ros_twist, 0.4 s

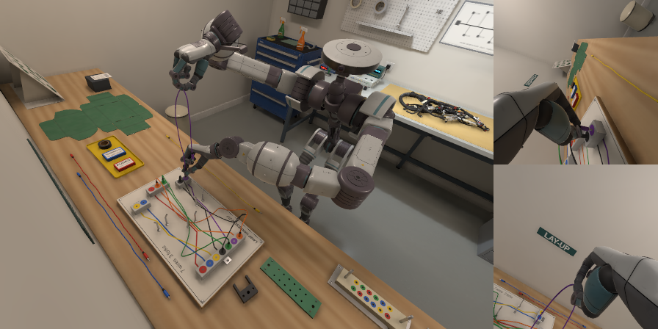R 828 -238 455, 42 0 -91, 91 0 42, 0, tips 25 57 133, 28 72 135, 9 56 79. L 835 -256 92, 60 -16 -78, 0 98 -20, 0, tips 20 -46 153, 25 -66 155, 8 -55 79. Base. Camera 1207 352 777, -59 -45 -67, -68 72 11

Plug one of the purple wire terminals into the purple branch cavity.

right_twist: {linear: {x: 0.000, y: 0.000, z: 0.000}, angular: {x: 0.00, y: 0.00, z: 0.00}}
right_gripper: {position: 0.000}
right_thumb: {thumb_x: 0.000, thumb_y: 0.000, thumb_z: 0.000}
right_index: {index_x: 0.000, index_y: 0.000, index_z: 0.000}
right_middle: {middle_x: 0.000, middle_y: 0.000, middle_z: 0.000}
left_twist: {linear: {x: 0.001, y: 0.002, z: -0.010}, angular: {x: -0.04, y: 0.00, z: 0.00}}
left_gripper: {position: 0.000}
left_thumb: {thumb_x: 0.000, thumb_y: 0.000, thumb_z: 0.000}
left_index: {index_x: 0.000, index_y: 0.002, index_z: -0.002}
left_middle: {middle_x: 0.000, middle_y: 0.000, middle_z: 0.000}
cmd_vel: {linear: {x: 0.000, y: 0.000}, angular: {z: 0.000}}
